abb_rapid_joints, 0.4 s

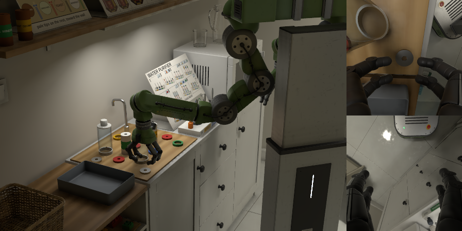R joints -13 -48 86 80 105 165 28, 366 -130 972, 0 0 -100, 0 100 0, 126, tips 18 -74 147, 18 74 147, -18 74 147, -18 -74 147. L joints 77 -28 64 68 133 130 103, 163 541 854, 0 -1 -100, -69 -73 0, 41, tips 18 29 131, 18 -29 131, -18 -28 131, -18 29 131. Torso joints 747. Base. Camera -1525 891 1749, 89 -25 -38, -27 -96 -1
T_ROB_R: MoveAbsJ [-13.2,-47.8,85.8,80.3,104.7,165.0,28.0], vmax, fine, tool0;
T_ROB_R: g_MoveTo 126.1;
T_ROB_R: Set_thumb [18.4,-73.8,146.7];
T_ROB_R: Set_index [18.4,73.6,146.7];
T_ROB_R: Set_middle [-18.4,73.6,146.7];
T_ROB_R: Set_ring [-18.4,-73.6,146.7];
T_ROB_L: MoveAbsJ [76.7,-28.3,64.2,67.5,133.1,130.4,102.9], vmax, fine, tool0;
T_ROB_L: g_MoveTo 41.4;
T_ROB_L: Set_thumb [18.5,28.6,130.7];
T_ROB_L: Set_index [18.4,-28.7,130.8];
T_ROB_L: Set_middle [-18.4,-28.4,130.6];
T_ROB_L: Set_ring [-18.4,28.5,131.1];
Set_torso [747.4];
Set_base [0.0,0.0,0.0];

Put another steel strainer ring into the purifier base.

T_ROB_L: MoveAbsJ [76.6,-25.9,56.6,68.0,138.1,122.1,108.1], vmax, fine, tool0;
T_ROB_L: g_MoveTo 32.9;
T_ROB_L: Set_thumb [18.5,22.1,130.7];
T_ROB_L: Set_index [18.4,-24.7,130.8];
T_ROB_L: Set_middle [-18.4,-24.4,130.6];
T_ROB_L: Set_ring [-18.4,24.5,131.1];
Set_base [0.1,0.0,0.0];
